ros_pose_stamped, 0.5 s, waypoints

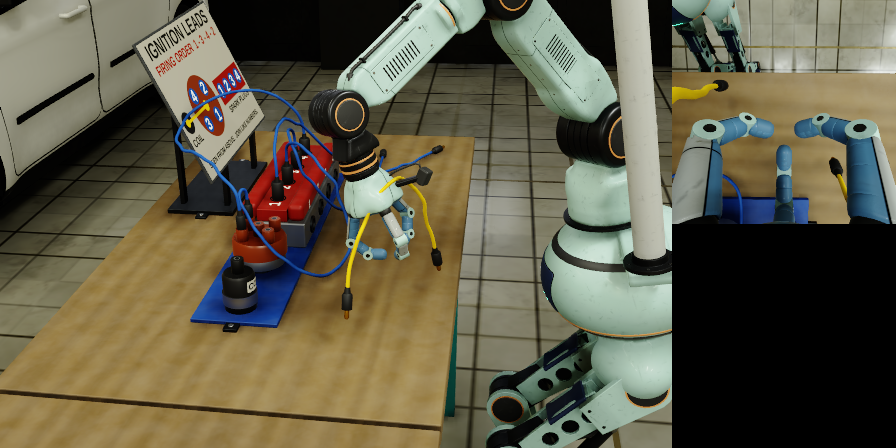R 303 355 118, -35 -1 -94, 47 87 -18, 26, tips 0 -21 132, 18 11 133, -18 11 132. Base. Camera 155 1640 770, 17 -89 -42, -98 -17 -3
pose: {position: {x: 0.3033, y: 0.3554, z: 0.1180}, orientation: {x: -0.253, y: -0.951, z: 0.049, w: 0.168}}
gripper: {position: 0.0262}
thumb: {thumb_x: 0.0000, thumb_y: -0.0208, thumb_z: 0.1323}
index: {index_x: 0.0183, index_y: 0.0107, index_z: 0.1325}
middle: {middle_x: -0.0183, middle_y: 0.0108, middle_z: 0.1323}
base: {forward: 0.0000, left: 0.0000, turn_left: 0.000}

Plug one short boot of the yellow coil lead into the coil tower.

pose: {position: {x: 0.3015, y: 0.3895, z: 0.1138}, orientation: {x: -0.254, y: -0.953, z: 0.044, w: 0.156}}
gripper: {position: 0.0263}
index: {index_x: 0.0182, index_y: 0.0106, index_z: 0.1324}
middle: {middle_x: -0.0187, middle_y: 0.0105, middle_z: 0.1320}
